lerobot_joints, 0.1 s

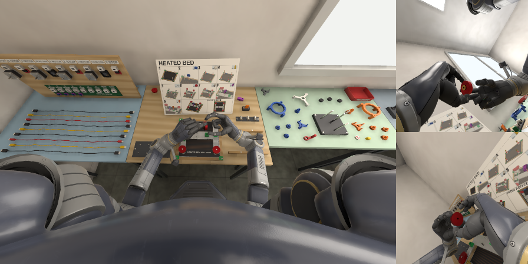R joints 10 -5 3 78 110 -83 -28, 386 -51 177, -20 97 15, 95 15 28, 52, tips 15 13 124, 24 80 125, 6 80 125, -10 40 66, -21 40 59. L joints -47 -8 34 78 137 -77 -140, 379 -23 188, 47 -88 -5, 19 15 -97, 23, tips 14 -17 124, 15 -66 125, 6 -44 65, -10 -42 58, -21 -41 53. Torso joints 664. Base. Head 0 63. Camera 95 0 685, 45 0 -89, 0 -100 0
{"right_j1.pos": 10.0, "right_j2.pos": -4.7, "right_j3.pos": 2.6, "right_j4.pos": 78.3, "right_j5.pos": 110.0, "right_j6.pos": -83.2, "right_j7.pos": -27.8, "right_grip.pos": 54, "right_thumb_x.pos": 15.0, "right_thumb_y.pos": 13.1, "right_thumb_z.pos": 124.4, "right_index_x.pos": 23.8, "right_index_y.pos": 80.3, "right_index_z.pos": 125.2, "right_middle_x.pos": 6.2, "right_middle_y.pos": 80.3, "right_middle_z.pos": 125.3, "right_ring_x.pos": -9.9, "right_ring_y.pos": 40.1, "right_ring_z.pos": 65.7, "right_little_x.pos": -21.1, "right_little_y.pos": 39.6, "right_little_z.pos": 59.4, "left_j1.pos": -47.3, "left_j2.pos": -8.2, "left_j3.pos": 33.9, "left_j4.pos": 78.1, "left_j5.pos": 136.7, "left_j6.pos": -77.2, "left_j7.pos": -139.7, "left_grip.pos": 24, "left_thumb_x.pos": 13.5, "left_thumb_y.pos": -17.3, "left_thumb_z.pos": 124.1, "left_index_x.pos": 15.5, "left_index_y.pos": -65.6, "left_index_z.pos": 125.1, "left_middle_x.pos": 6.3, "left_middle_y.pos": -44.4, "left_middle_z.pos": 65.0, "left_ring_x.pos": -9.9, "left_ring_y.pos": -42.2, "left_ring_z.pos": 58.1, "left_little_x.pos": -21.2, "left_little_y.pos": -41.2, "left_little_z.pos": 52.8, "t1.pos": 663.7, "forward.pos": 0.0, "left.pos": 0.0, "turn_left.pos": 0.0, "pan.pos": -0.1, "tilt.pos": 62.9}

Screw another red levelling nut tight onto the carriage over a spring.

{"right_j1.pos": 9.3, "right_j2.pos": -5.7, "right_j3.pos": 1.7, "right_j4.pos": 79.7, "right_j5.pos": 110.2, "right_j6.pos": -81.1, "right_j7.pos": -28.2, "right_grip.pos": 55, "right_thumb_x.pos": 14.9, "right_thumb_y.pos": 12.8, "right_thumb_z.pos": 124.4, "right_index_x.pos": 23.7, "right_index_y.pos": 80.5, "right_index_z.pos": 125.2, "right_middle_x.pos": 6.3, "right_middle_y.pos": 80.1, "right_middle_z.pos": 125.3, "right_ring_x.pos": -10.0, "right_ring_y.pos": 40.1, "right_ring_z.pos": 65.7, "right_little_x.pos": -20.8, "right_little_y.pos": 39.6, "right_little_z.pos": 59.5, "left_j1.pos": -47.3, "left_j2.pos": -8.2, "left_j3.pos": 33.9, "left_j4.pos": 78.1, "left_j5.pos": 136.7, "left_j6.pos": -77.2, "left_j7.pos": -139.7, "left_grip.pos": 8, "left_thumb_x.pos": 13.7, "left_thumb_y.pos": -24.1, "left_thumb_z.pos": 123.4, "left_index_x.pos": 16.2, "left_index_y.pos": -59.4, "left_index_z.pos": 123.6, "left_middle_x.pos": 6.3, "left_middle_y.pos": -44.5, "left_middle_z.pos": 64.9, "left_ring_x.pos": -10.0, "left_ring_y.pos": -42.3, "left_ring_z.pos": 57.5, "left_little_x.pos": -21.3, "left_little_y.pos": -41.2, "left_little_z.pos": 52.5, "t1.pos": 663.7, "forward.pos": 0.0, "left.pos": 0.0, "turn_left.pos": 0.0, "pan.pos": 0.0, "tilt.pos": 62.8}
